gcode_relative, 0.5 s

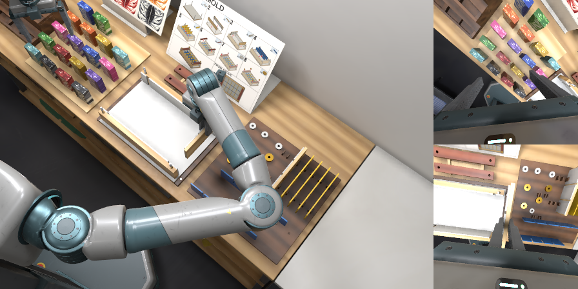R 543 -321 198, 1 0 -100, -22 -98 0, 13. L 599 306 223, 0 0 -100, 64 -76 0, 128. Camera 45 -619 1379, 36 19 -91, 47 -88 0

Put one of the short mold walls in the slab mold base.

T1 G91 G1 X-11.6 Y38.2 Z-44.8 A-0.1 B0.0 C0.3 S0.0
T2 G91 G1 X0.2 Y0.8 Z-0.3
